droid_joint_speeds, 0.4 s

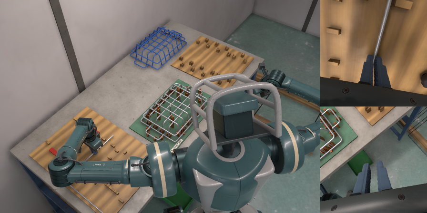R joints 80 78 -78 124 -106 68 -146, 458 -299 184, 48 13 -87, 25 -97 0, 14. L joints 91 82 -113 98 -93 68 -34, 385 475 27, 0 0 -100, 77 64 0, 5. Torso joints 382. Base. Camera -456 284 1290, 64 -10 -77, -19 -98 -3

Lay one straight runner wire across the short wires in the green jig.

[0.00, 0.00, 0.00, 0.00, 0.00, 0.00, 0.00, 0.88, 0.26, 0.14, 0.31, 0.15, 0.08, 0.56, -0.02, 1.00, 0.000, 0.000, 0.000, 0.000]
